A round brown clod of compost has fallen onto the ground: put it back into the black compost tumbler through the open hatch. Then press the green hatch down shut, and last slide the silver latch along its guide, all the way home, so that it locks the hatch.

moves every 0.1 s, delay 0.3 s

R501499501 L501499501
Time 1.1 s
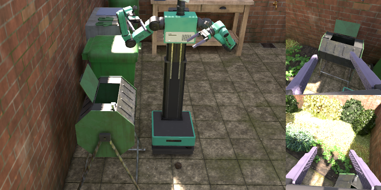C531 R498680769538532413410491458080e478728846 L586703765414545474465486593080e673725819

hold
R502499500500499499500
R504500497500498499500
R506501494500496498500
R509501491500494496500e501502493
R512501489500493495500e501503490
R514503486500492495500e500502490
R517504484501491494500e500502490
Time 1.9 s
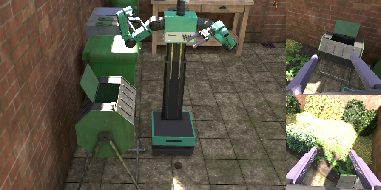C531 R500680767541531414411493455080e477728846 L587703765414545474465485593080e673725819

R520505481501491493500e500502488
R523507480501490493500e501502487
R526509478502489492500e501501486
R529512477503489492500e502501485
R532515476504490492500
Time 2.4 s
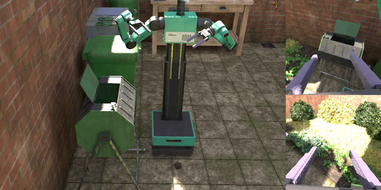C531 R508682758557527422419503442080e477729840 L587703765414545474465486592080e673725819

R534519476505490492500
R537523477506490492500
R539528478508491493500
R540533479509492495500e502499484
R541539480509492496500e502498485
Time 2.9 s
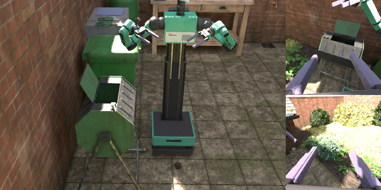C531 R524690745575522437434518427080e478729832 L587703765414545474465486592080e673725819

R540548482510494497500e505501485
R539559484512495499500e509504485
R540571486513495502500e512506483
R542580491513495505500e516508482
R544588499513494508500e519510481
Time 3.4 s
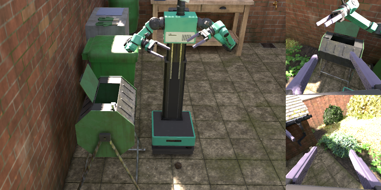C531 R546710733585524454448537423080e480729823 L587703765414545474465486592080e673725819

R545591509512492511500e521509481
R544591518511491514500e523508481 L500500502
R539588526509489516500e523506481
R532582531507487517500e522504481
R524575533504487518500e521502483
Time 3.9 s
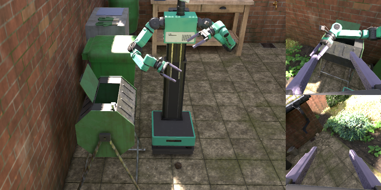C531 R569754730586542472452550427080e489733813 L587703765414545474465485592080e673725819

R515567532502487518500e520501485
R507559530501487517500e519500486
R500550526500488516500e517499487
R495542522499489515500e514498489
R492534518499490513500e512498491
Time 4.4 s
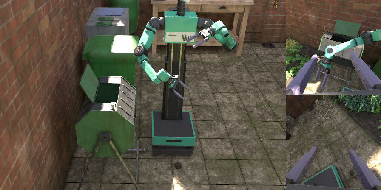C531 R584797746573569497455543422080e501736805 L587703765414545474465485592080e673725819

R491527513499492510500e511498492
R492519509499494508500
R493513506499496506500
R496507504499497504500
hold
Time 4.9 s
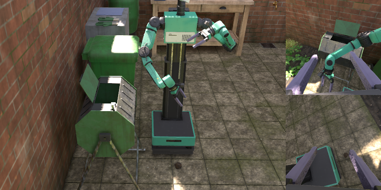C531 R582819756553584508462532413080e508735799 L587703765414545474465485593080e673725819

hold
hold
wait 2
R499498502
hold
hold
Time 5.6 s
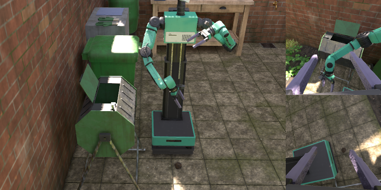C531 R580823758547588510464529411080e510735798 L587703765414545475465485593080e673725819

hold
R500500501
R500503501e501504499 L499503501e500504499
R500507501e500508499 L499507501e500508499
R500511500e500512499 L500511501e500512499
R499515500e500516500 L500515501e500516499
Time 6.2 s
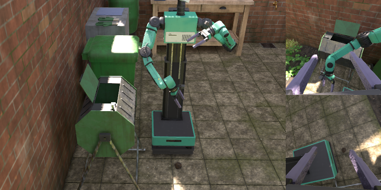C531 R580823758547588510464529411080e509735799 L587703765414545474465485593080e673725819

R499518501e500520500 L500519502e500520500
R499522501e501522500 L499522502e499522501
R500525501e504523500 L499525501e499524503
R500525501e505523500 L499525501e499524503
R500522500e502521500 L500522501e500521501
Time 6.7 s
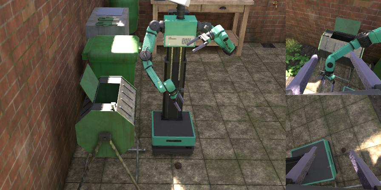C531 R580831758547588510464529411080e509742798 L587711765414545475465485593080e673733819

R500520500e500521500 L500520501e500520500
R500519501e500521500 L500520501e500521499
R500520501e500521500 L499520502e500521499
R499521501e500521500 L499521502e500521500
R500519501e500521500 L499520501e500520499
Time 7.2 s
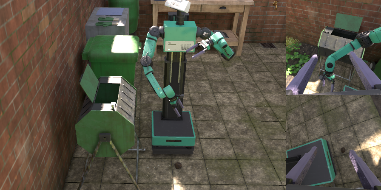C531 R580844758547588510464529411080e511754799 L587724765414545474465485593080e673745820

R500520501e501521500 L500520501e500521500
R499520500e500521500 L500520501e500521499
R499520500e500521500 L500521501e500521499
R500519500e500521500 L499520501e500521499
R500521501e501521500 L499520501e500521500
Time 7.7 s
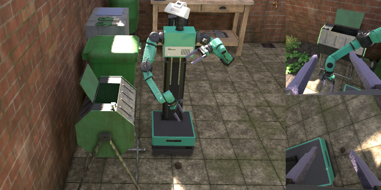C531 R580856758547588510464529411080e511765799 L587736765414545474465485593080e673756820

R500520501e501521500 L499520501e500521500
R500519501e500520500 L500519501e500520499
R500520501e500520500 L500520502e500521500
R499519500e500520499 L500519501e500521499
R500519500e500521500 L499520501e500521499
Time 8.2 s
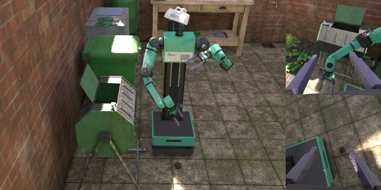C531 R580867758547588510464529411080e511777799 L587747765414545474465485593080e673768820

R500520501e500521500 L499520501e500521499
R500521501e500521500 L500520501e500521500
R499521500e501521500 L500521501e500521500
R499521501e501521500 L499521501e500521501
R500519501e500520500 L499519501e500520500
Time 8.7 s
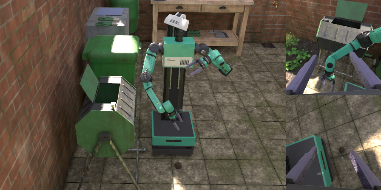C531 R580878758547588510464529411080e511788799 L587758765414545475465485593080e673779820

R500519501e500520500 L500519501e500520500
R500519500e500520500 L500520501e500520500
R500519500e500521500 L500520501e500520499
R500518500e499521500 L499518501e500520498
R499516501e497519500 L499515501e500519496
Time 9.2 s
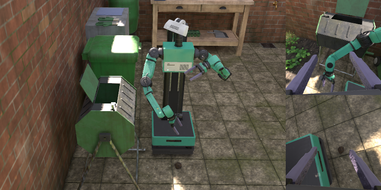C531 R580889758547588510464529411080e511799799 L587769765414545474465485593080e673790820

R499512501e496516499 L500512501e500515496
R500508501e498511499 L500508501e501510498
L499504501e500505500
hold
R500500500
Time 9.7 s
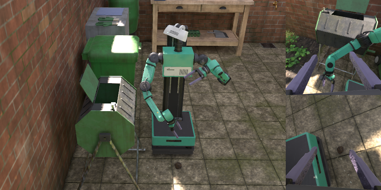C531 R580898758547588509464529411080e509810798 L587778765414545475465485592080e673800819

L500500501
L500500501
hold
R499501501 L499501501
R499504501e499505500 L499504501e500505500
R500507501e499510500 L500508501e500509499
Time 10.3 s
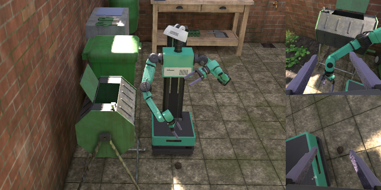C531 R580899758547588510464529411080e510811798 L587779765414545475465485593080e673801819

R500511500e499513500 L500512501e500513499
R500516500e500516500 L500515501e500516499
R500520500e501520500 L499519501e500520500
R500522501e502522500 L500522501e500522501
R500525501e504523501 L500526501e499524504
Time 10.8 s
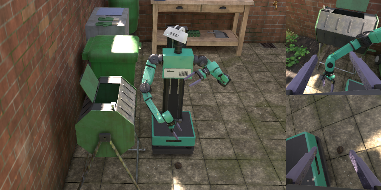C531 R580902758547588509464529411080e509814798 L587782765414545475465485593080e673805819

R500525501e504522501 L500525501e499523503
R500521500e501521500 L499521501e500521501
R500519500e500520500 L499519501e500520499
R499519500e500520500 L500520501e500520500
R499519500e500520500 L500519501e500520499
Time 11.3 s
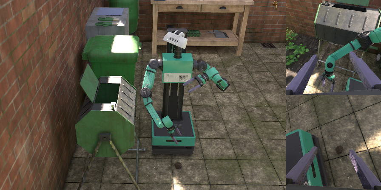C531 R580915758547588510464529411080e511826799 L587795765414545475465485593080e673817820

R500520500e500521500 L500520501e500520499
R500521500e500522500 L499521501e500521500
R500522501e501522500 L500522501e500522500
R500520501e500521500 L500520501e500522499
R500520500e500521500 L500521501e499522500
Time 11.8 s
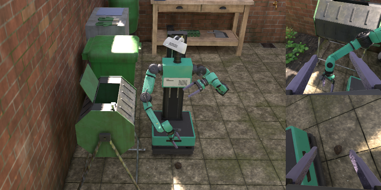C531 R580926758547588510464529411080e511837799 L587806766414545475465485593080e673828820

R500520500e500521500 L499520501e500521500
R500521501e501521500 L499521500e500521500
R500520501e500521500 L500520500e500520500
R500519500e500521500 L500519501e500520499
R500520500e500521500 L500520501e500521500
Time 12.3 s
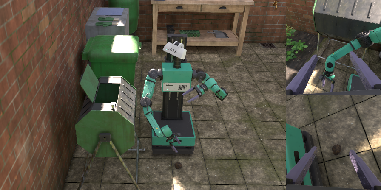C531 R580938758547588510464529411080e511848799 L587818766414545474465485593080e673840820

R500521500e501521500 L499521501e500522501
R500519500e500521500 L499520501e500521500
R500519500e499521500 L500520501e500520499
R499521501e500522500 L500521501e500522500
R499521500e500521500 L500521500e500521500
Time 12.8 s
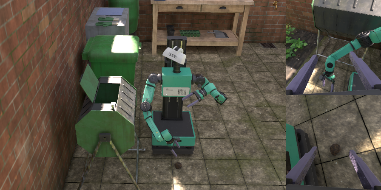C531 R580949758547588510464529411080e511860799 L587829765414545474465485593080e673851820

R500521500e501521500 L500520501e500521500
R500520500e500521500 L500520501e500521499
R500520501e500521500 L499520501e500521499
R500519500e500521500 L499520500e500521499
R500520500e500521500 L500520500e500521500
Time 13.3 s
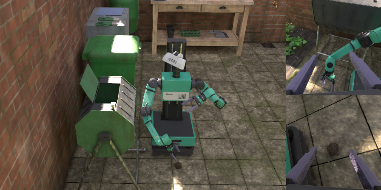C531 R580960758547588510464529411080e511871799 L587840765414545474465485593080e673862820

R500519501e499521500 L500518501e500520499
R500515500e497519500 L500515501e501518497
R500511500e497515499 L500511501e501515496
R500507500e498509499 L500508501e500510498
R499503500
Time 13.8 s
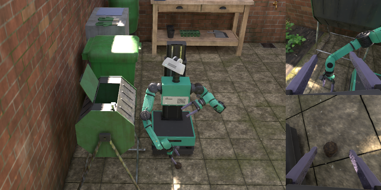C531 R580971758547588510464529411080e510883799 L587851765414545474465485592080e673873820

hold
R500500500 L499500500
hold
hold
R505512507496500499500
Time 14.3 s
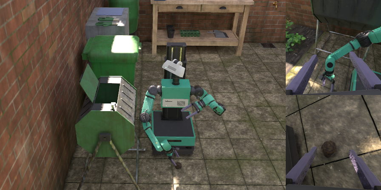C531 R580975758547588509464529411080e509887798 L587855766414545475465485593080e673878819

R510526515491499498500
R512535519488501500500
R511538518487503503500
R510537514490503504500
R508534508493502503497
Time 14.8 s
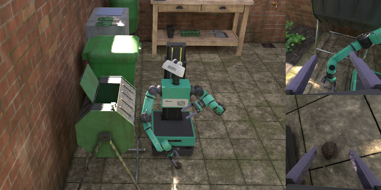C531 R582980761548587505465524409080e510889801 L587855765414545475465485593080e673878819

R505528503496501502500
R503521502
R502512501499500501497
hold
R501503502501500500497
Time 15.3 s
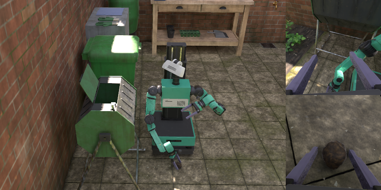C531 R587999767544589489461508408077e521896807 L587855765414545475465485593080e673878819

hold
R501502504502499499497
hold
R502502505503499499497
hold
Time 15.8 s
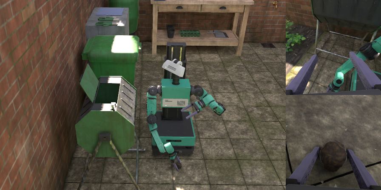C531 R587999766542590486460505408070e525897808 L587855766414545474465486593080e673878819

R502502506503499499497
hold
R503502507503499499497
hold
hold
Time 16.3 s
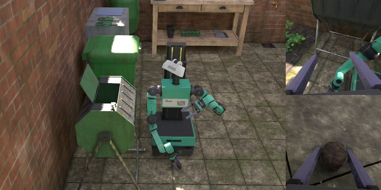C531 R587999766542589486460504408063e525897808 L587855766414545474465486593080e673878819

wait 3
R504490506506497497500
R505478504510495496500
R503465497510495495500
R502459497510495495497
R501463498509496496496
R501470499507496497508 L500499501
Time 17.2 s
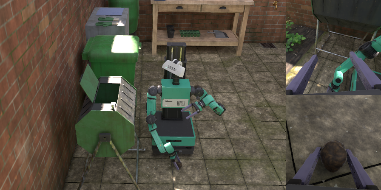C531 R588998767545589493463511408061e522896807 L587855765414545475465485592080e673878819

R501482499504497498500
R501493500502499500508
hold
R500499500500500500500
hold
